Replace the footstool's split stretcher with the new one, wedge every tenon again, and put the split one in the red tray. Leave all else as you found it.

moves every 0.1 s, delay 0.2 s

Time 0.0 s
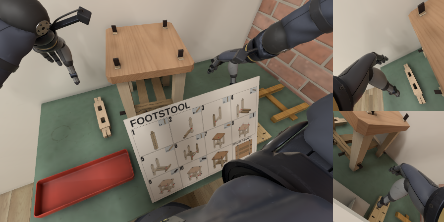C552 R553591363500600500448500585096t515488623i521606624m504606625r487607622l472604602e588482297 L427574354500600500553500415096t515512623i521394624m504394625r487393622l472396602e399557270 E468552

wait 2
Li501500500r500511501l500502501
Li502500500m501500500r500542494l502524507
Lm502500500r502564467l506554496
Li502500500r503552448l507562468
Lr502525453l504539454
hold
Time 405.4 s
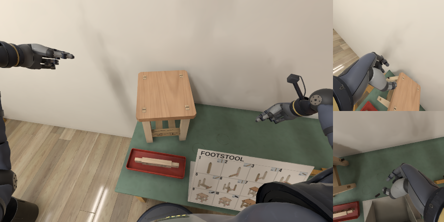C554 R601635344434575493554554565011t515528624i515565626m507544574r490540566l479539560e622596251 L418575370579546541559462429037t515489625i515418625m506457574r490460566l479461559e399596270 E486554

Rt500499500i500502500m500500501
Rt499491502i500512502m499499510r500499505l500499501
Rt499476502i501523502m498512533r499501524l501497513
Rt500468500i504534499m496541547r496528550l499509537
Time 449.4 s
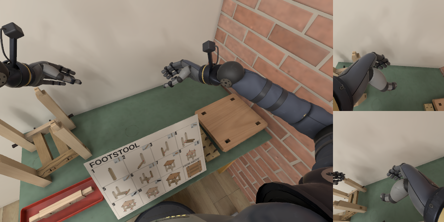C554 R502592360413549491494508599059t515510624i521584625m504583625r488584622l473583611e614586294 L423586354563570534564479426059t515490624i521416626m504417626r487416622l473414609e379583256 E486554

B506500583
B506500580
B506500577
B505500573
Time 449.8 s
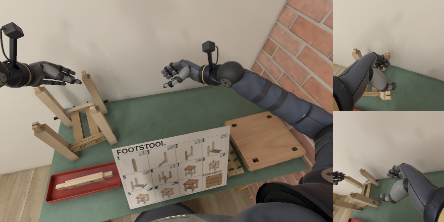C554 R502593360413549491494509599059t515510624i521584625m504583625r488584622l473583611e614586294 L423587354563570534564479426059t515490624i521416626m504417626r487416622l473414609e379583256 E486554

B505500568
B505500562
R501499500 B504500555
B503500547
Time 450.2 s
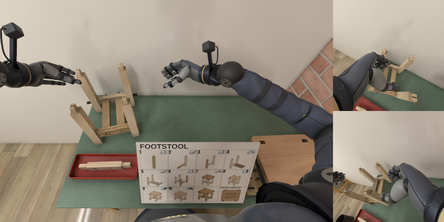C554 R502593360413549491494509599059t515510624i521584625m504583625r488584622l473583611e613586294 L423587354563570534564479426059t515490624i521416626m504417626r487416622l473414609e379583255 E486554

B503500539
R502500499 B503500531
L502500501 B502500522
B501500513
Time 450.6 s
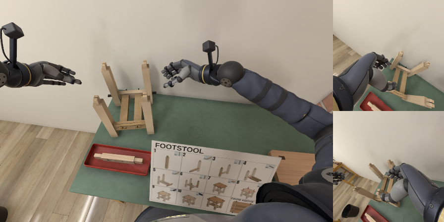C554 R502592360413549491494508599059t515510624i521584625m504583625r488584622l473583611e613586296 L423587354563570534564479426059t515490624i521416626m504417626r487416622l473414609e378583254 E486554

R502500500
L501499500
hold
hold
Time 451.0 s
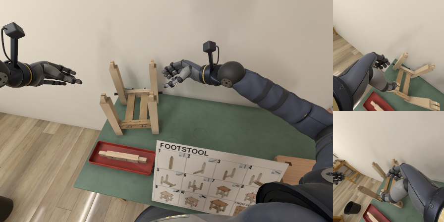C554 R503593360413549491494509599059t515510624i521584625m504583625r488584622l473583611e612586297 L423587355563570534564479426059t515490624i521416626m504417626r487416622l473414609e378583253 E486554

hold
hold
hold
R500501500 L500501500
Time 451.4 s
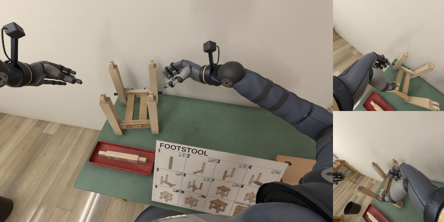C554 R503593360413549491494509599059t515510624i521584625m504583625r488584622l473583611e612586297 L423587355563570534564479426059t515490624i521416626m504417626r487416622l473414609e378583253 E486554

R500506500e500507500 L500507500e500507500
R500515500e500515500 L500515500e500515500
R500520500e500520500 L500520500e500520500
R500519500e500519500 L500518500e500519500
R500512500e500514500 L500512500e500514500
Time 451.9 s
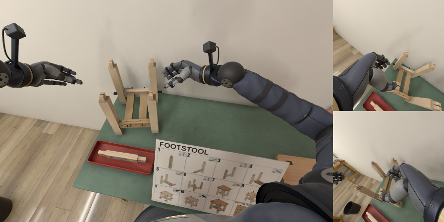C554 R503593360413549491494508599059t515510624i521584625m504583625r488584622l473583611e612586297 L423587355563570534564479426059t515490624i521416626m504417626r487416622l473414609e378583253 E486554

hold
hold
hold
hold
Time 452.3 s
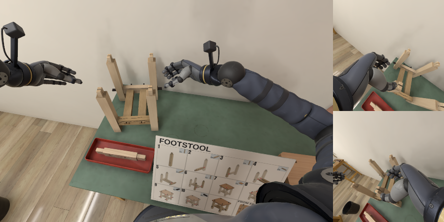C554 R503593360413549491494509599059t515510624i521584625m504583625r488584622l473583611e612586297 L423586355563570534564479426059t515490624i521416626m504417626r487416622l473414609e378583253 E486554

R500501500 L500501500
Rt500500501
Rt500497501i500505501m500503501r500496499l499503499
Rt500489501i501510501m501510501r500478491l502488499
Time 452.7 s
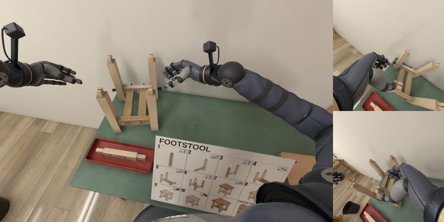C554 R503593360413549491494509599059t515510624i521584625m504583625r488584622l473583611e612586297 L423587355563570534564479426059t515490624i521416626m504417626r487416622l473414609e378583253 E486554

Rt500482500i502518500m502517501r501462473l505465487
Rt500482498i502517498m502519499r502462452l506457465
Ri502511498r502478458l503472454
Rm501507499r500494474l501490465
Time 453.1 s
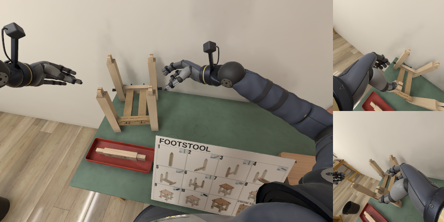C554 R503593360413549491494509599087t515496625i522599626m505596626r489553604l477557606e612586297 L423587355563570534564479426059t515490624i521416626m504417626r487416622l473414609e378583253 E486554

Rr501500493l500500481
Rr500500498
Rr501500498l500501497
Rl501501499
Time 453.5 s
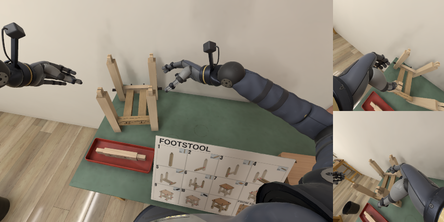C554 R503593360413549491494509599096t515488623i524606624m506606625r490540570l478538562e612586297 L423587355563570534564479426059t515490624i521416626m504417626r487416622l473414609e378583253 E486554

Rr500500498
Rr500500498e504492503
Re508480507
Rr500501499e510473508
Re508471508
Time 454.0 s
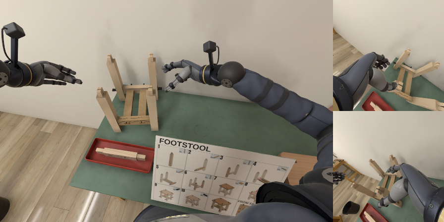C554 R503593360413549491494508599096t515488623i524606624m506606625r490540567l479539560e613584297 L423587355563570534564479426059t515490624i521416626m504417626r487416622l473414609e378583253 E486554

Re506473508
Re505475507
Re504476507
Re503478506
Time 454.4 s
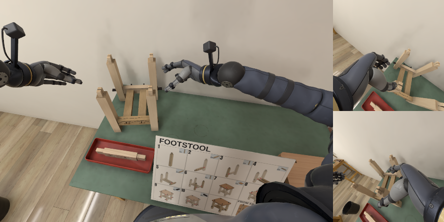C554 R503593360413549491494508599096t515488623i524606624m506606625r490540566l479539560e616573301 L423587355563570534564479426059t515490624i521416626m504417626r487416622l473414609e378583253 E486554

Re502478506
Re501478506
Re501479505
Re499482505
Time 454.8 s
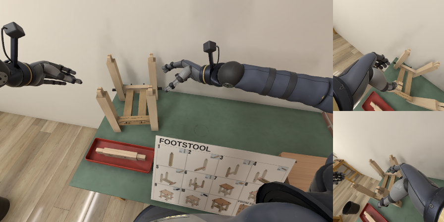C554 R503593360413549491494508599096t515488623i524606624m506606625r490540566l479539560e617563303 L423587355563570534564479426059t515490624i521416626m504417626r487416622l473414609e378583253 E486554

Re499481505
Re498482505
Re497483505
Re498484504
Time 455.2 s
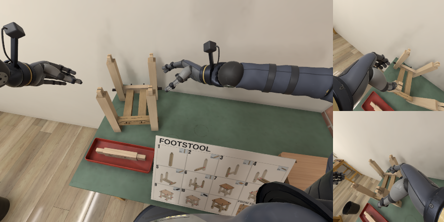C554 R503593360413549491494508599096t515488623i524606624m506606625r490540566l479539560e617555306 L423587355563570534564479426059t515490624i521416626m504417626r487416622l473414609e378583253 E486554

hold
hold
hold
hold
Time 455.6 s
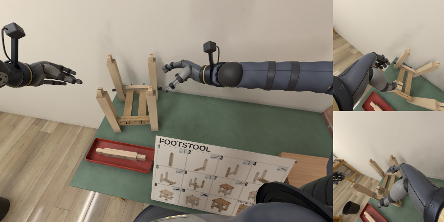C554 R503593360413549491494509599096t515488623i524606624m506606625r490540566l479539560e617549307 L423587355563570534564479426059t515490624i521416626m504417626r487416622l473414609e378583253 E486554

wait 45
R499513499502500496500t500510501i500491501m500495500 L499514501501504498500t500499500r500502500l500502500
R498528497503500492500t500517501i500484501m500488500 L498529502502509497500t500493500i500503500m500502500
R497541496503500491500t500516501m500487500 L496542504502512495500t500498500i500502500
R497547496502500492500t500514500i500488500m500488500 L496547505503514493500t500493500i500504500m500503500
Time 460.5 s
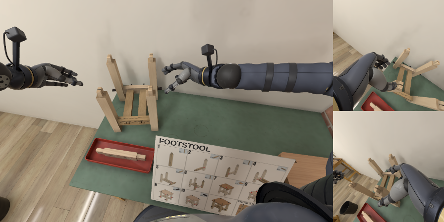C554 R503597360415552491494507600094t515493624i524600625m506604625r490540566l479539560e616550308 L423591355565569532560478423058t515490624i521416626m504417626r487417622l473415609e378584252 E486554

R498552495501500492500t500507500i500495500m500488500e490523506 L496552505504515492500t500502500i500501500m500501500
R499553496501500493500t500507500i500494500m500488500 L497554503506515492500
R498554496502500494500i500495500m500495500 L497555500507515492500t500503500i500499500m500499500
R496552496502500494500t500501500i500499500m500501500 L499555497508515493500
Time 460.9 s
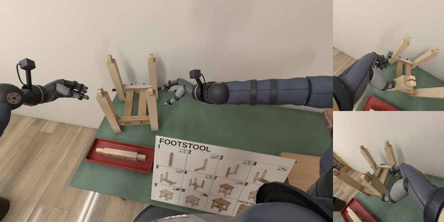C554 R502620358423563493495505600061t515510624i524586625m506585625r490540566l479539560e611562310 L422613357579559518537478410052t515486624i521420626m504419626r487418622l473416609e381593246 E486554

R493545497503500495500t501508500i500496500m500498500r500500499l500500499 L503554495510514494500
R490538498503501496500t500501500i500498500r500500499e484526502 L507551494511513494500
R488530498502501497500t500506500i500496500 L510544495511511495500
R487521499502501498500t500497500i499500500m500499500r500500501 L512536497510508496500
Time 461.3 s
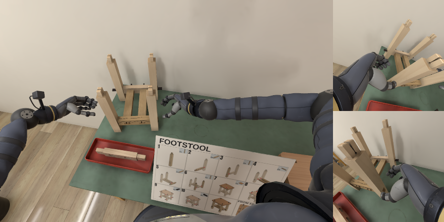C554 R500638357427569495495502600053t515515624i524582625m506583625r490540566l479539560e607573310 L423634355586550509518486403054t515487624i521419626m504419626r487418622l473416609e389601247 E486554

R492512499i500501500r500500501 L513528498508506496500
Ri500501500 L512522498506505497500
L507512499
L502503500501501500500
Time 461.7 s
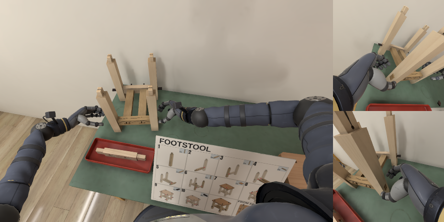C554 R496646356429570497496500600053t515514624i523581625m506581625r490540566l479539559e601581311 L428648353591542505506498400054t515488624i521419626m504419626r487418622l473416609e400610251 E486554

hold
L500500500
R499501500 L501501500
R494506500 L508504500
R488511500 L515507501
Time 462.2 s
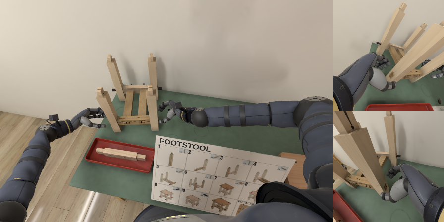C554 R496646356429570497496500600053t515513624i524581625m506581625r490540566l479539559e601581311 L429650353591542504504500400054t515488624i521419626m504419626r487418622l473416609e403611253 E486554

R486513500 L517508501
R487512500 L515507501
R489510499 L513506501
R492509499 L511505500
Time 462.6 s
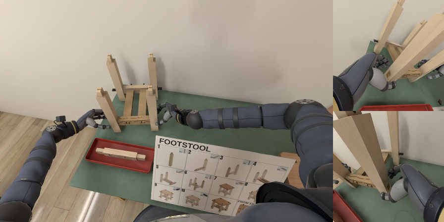C554 R491651356429570497496500600053t515513624i524581625m506581625r490540566l479539559e597584312 L435653354591542504504500400054t515488624i521419626m504419626r487418622l473416609e405612253 E486554

R495505499
L502501500
hold
hold
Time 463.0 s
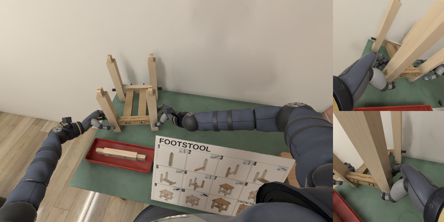C554 R488654356429570497496500600053t515513624i524581625m506581625r490540566l479539559e593588312 L438654354591542504504500400054t515488624i521419626m504419626r487418622l473416609e408614253 E486554

Rt500505500i500496500m500496500 Lt500496500i500504500m500505500r500504500l500503500
Ri500495500m500495500 Lt500495500i500505500r500505500l500504500
Rt500505500i500495500m500495500 Lt500495500i500505500m500505500r500505500l500504500
Rt500504500i500495500m500495500 Lt500496500i500505500m500505500r500506500l500504500
Rt500504500i500495500m500495500 Lt500496500i500506500m500505500r500506500l500504500
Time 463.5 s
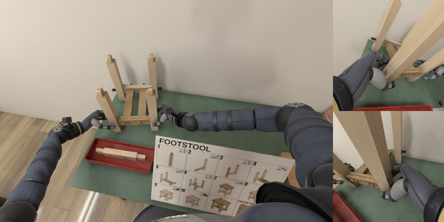C554 R488654356429570497496500600046t515517624i524577625m506577625r490540566l479539559e593588312 L438654354591542504504500400046t515484624i521423626m504423626r488422622l473419609e408614253 E486554

Ri500495500m500495500 Lt500496500i500506500m500505500r500506499l500504500
Rt500503500i500495500m500495500 Lt500496500i500506500m500506500r500506499l500504500
Rt500504500i500495500m500495500 Lt500496500i500501500m500506500r500506500l500504500
Ri500495500m500495500 Lt500496500m500501500l500504500
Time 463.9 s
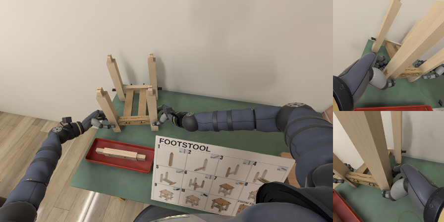C554 R488654356429570497496500600036t515521624i524572625m506572625r490540566l479539559e593588312 L438654354591542504504500400036t515480624i521429626m504428626r488428622l473424609e408614253 E486554

Rt500505499i500497499m500497499r500500499 Lt500493499i500505499m500502499r500501500l500508500
Rt501519496i499491498m500492497r500500497l500500498 Lt501479494i500512497m500505497r500504499
Rt503531490i498485495m499486494 Lt503468489i499518495m500510497r500506498
Rt503534488i498483495m499484494r500500497l500500497 Lt503466487i499519494m500510496
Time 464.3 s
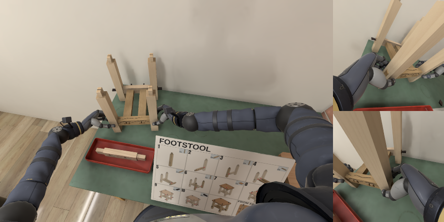C554 R488654356429570497496500600033t515522624i524569625m506569626r490540566l479539559e593588312 L438654354591542504504500400033t515478625i521430626m504430626r487431622l473431609e408614253 E486554

Rt503535487i498481494m499482493r500500497 Lt503466487i499520494m500511496r501506498l500502500
Rr500500497l501501498
Rr500500497l501501498
Rr500500497l501501498
R500499500
R500497500r500501497l500500498 L500498500
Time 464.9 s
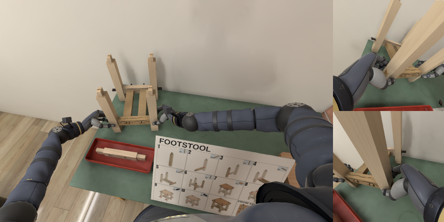C554 R488654356429570497496500600030t515524624i524569625m506569625r491540560l479540554e593588312 L439654354591542504504500400030t515476624i521431625m503431625r488431622l473436609e408614253 E486554

R500494501e500494504 L500496501
R500494501
Rt504534487r499501499l500501498
hold
hold
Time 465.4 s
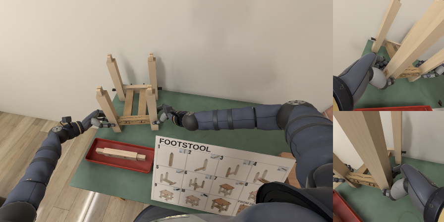C554 R488653356429570497496500600030t515524624i524568625m506569625r491541557l479541552e593586313 L439654354591542504504500400030t515476624i521431625m503431625r488431622l473436609e408613253 E486554

Rr500501499 L495498499
L490498499
L487499499
L488498499
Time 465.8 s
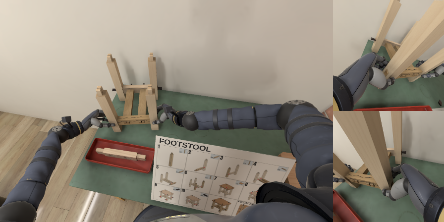C554 R488653356429570497496500600030t515524624i524568625m506569625r490542557l478542551e593586313 L438653354591542504504500400030t515476624i521431625m503431625r488431622l473436609e407613253 E486554

hold
L497499499
hold
hold
